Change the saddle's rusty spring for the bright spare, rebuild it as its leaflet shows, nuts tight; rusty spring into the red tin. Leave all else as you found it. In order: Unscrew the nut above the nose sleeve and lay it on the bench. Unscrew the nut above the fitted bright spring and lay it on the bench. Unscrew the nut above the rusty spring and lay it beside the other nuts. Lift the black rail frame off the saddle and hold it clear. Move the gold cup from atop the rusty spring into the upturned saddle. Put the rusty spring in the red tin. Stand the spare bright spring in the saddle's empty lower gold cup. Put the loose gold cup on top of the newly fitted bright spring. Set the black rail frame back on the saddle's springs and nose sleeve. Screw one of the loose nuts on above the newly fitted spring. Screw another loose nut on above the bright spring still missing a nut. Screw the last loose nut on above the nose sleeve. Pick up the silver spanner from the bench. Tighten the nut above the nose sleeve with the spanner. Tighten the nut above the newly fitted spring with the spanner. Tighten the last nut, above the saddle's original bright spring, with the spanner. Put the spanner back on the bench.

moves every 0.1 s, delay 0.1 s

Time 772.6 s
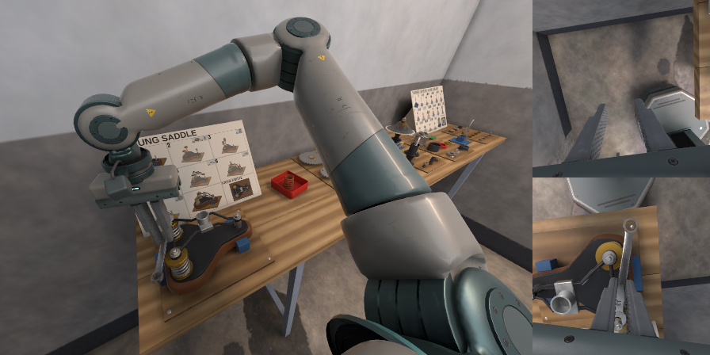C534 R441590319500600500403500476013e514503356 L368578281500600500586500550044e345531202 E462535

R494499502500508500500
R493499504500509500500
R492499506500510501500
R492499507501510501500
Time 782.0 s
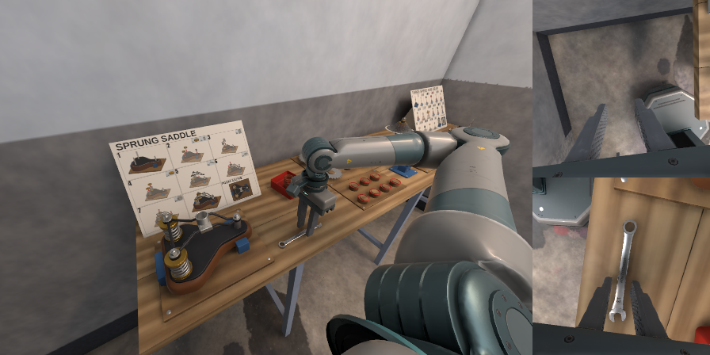C534 R530617350499600500446500584030e616549346 L368578281500600500586500550044e344532202 E462535

R515442474500500499500
R518444469
R516456473
R511473483
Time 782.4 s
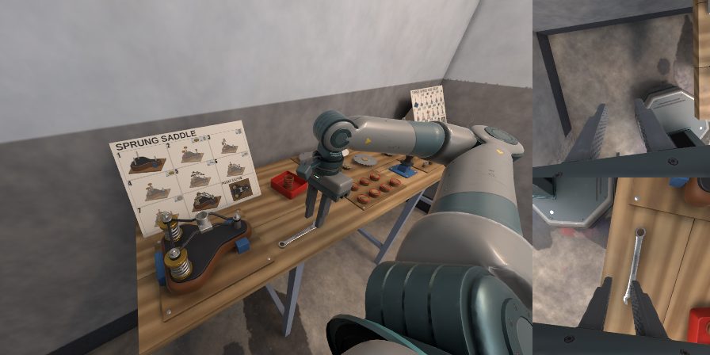C534 R534599342499600500446499584030e618548343 L368578281500600500586500550044e344532202 E462535

hold
hold
hold
hold
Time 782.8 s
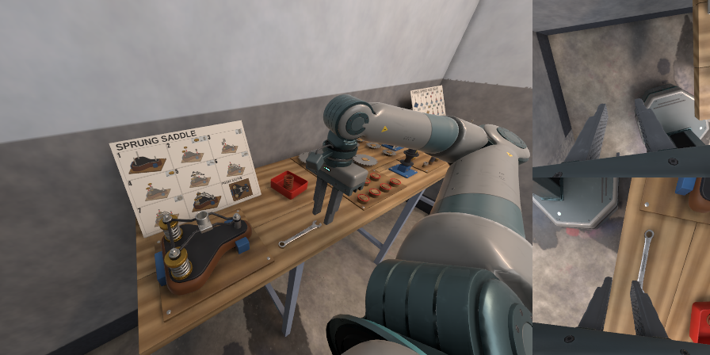C534 R536594340500600500446500584030e619548343 L368578281500600500586500550044e344532202 E462535

hold
hold
hold
hold
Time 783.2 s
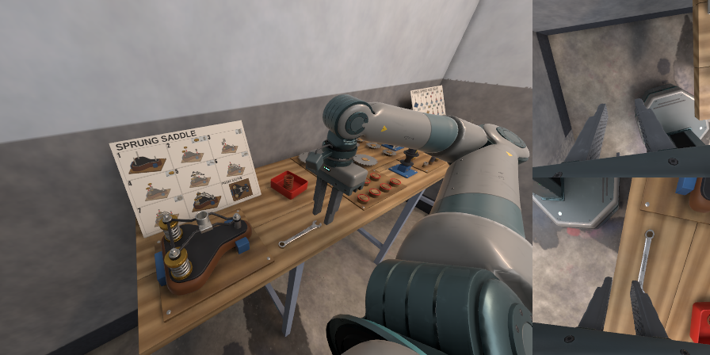C534 R536594340500600500446500584030e619548343 L368578281500600500586500550044e344532202 E462535

hold
hold
hold
hold
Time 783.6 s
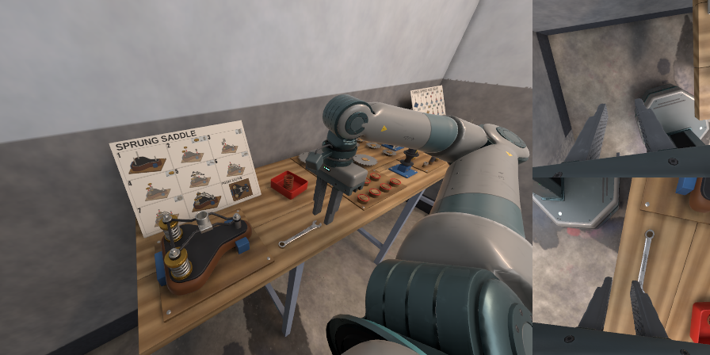C534 R536594340500600500446500584030e619547343 L368578281500600500586500550044e344532202 E462535

done
